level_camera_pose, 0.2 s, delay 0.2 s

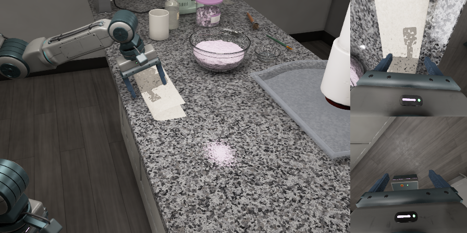R -272 651 407, 0 100 0, -29 0 -96, 110. L -71 590 954, 29 95 9, -90 30 -30, 89. Camera 1528, 1 59 81, 100 -2 0
R432663352500600500471500404110 L482647488529595509410530470089

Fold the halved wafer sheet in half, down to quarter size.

L477647486504600501407504463107
